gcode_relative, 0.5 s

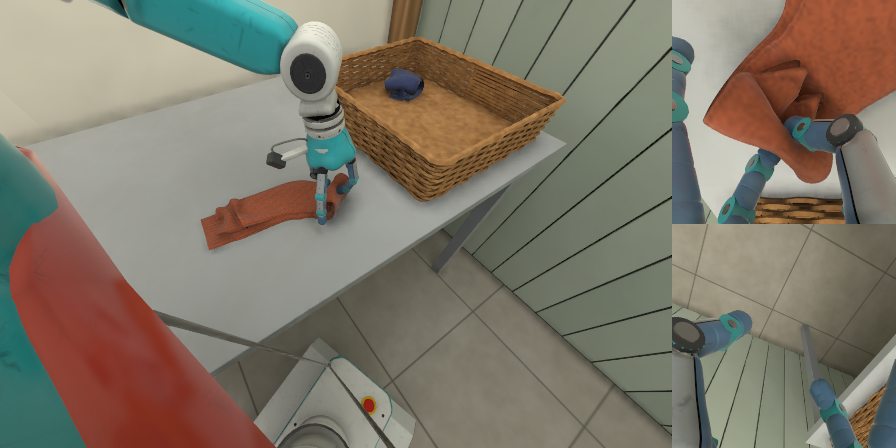R 403 -239 259, 0 -1 -100, 62 78 0, 60, tips 0 -37 124, 96 0 109, 0 36 123, -92 0 112. L 390 237 49, 5 -14 -99, -29 95 -14, 2, tips 0 9 122, 75 0 122, 0 -6 119, -76 0 122. Base. Head 37 54. Camera 134 44 383, 46 35 -81, 60 -80 0

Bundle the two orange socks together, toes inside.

T1 G91 G1 X0.0 Y0.0 Z0.0 A0.0 B0.0 C0.0 S59.4
T2 G91 G1 X-5.0 Y14.3 Z4.0 A-15.5 B-4.4 C0.4 S0.0
